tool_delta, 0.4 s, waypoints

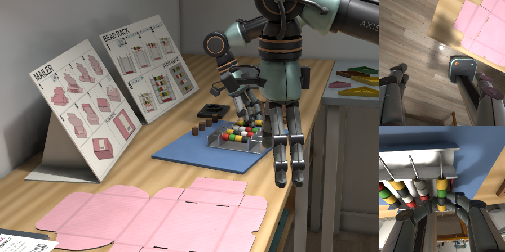R 164 546 1653, 41 90 -18, 42 -1 91, 13, tips 0 -15 146, 12 15 147, -12 14 147. L 121 337 856, 0 100 0, -8 0 100, 126, tips 0 75 145, 12 -74 147, -12 -74 147. Base. Camera 599, -1 32 95, 100 2 0

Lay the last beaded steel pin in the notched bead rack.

R501501503499507499487t500506497i500494498m500496499 L501500500 B500500500
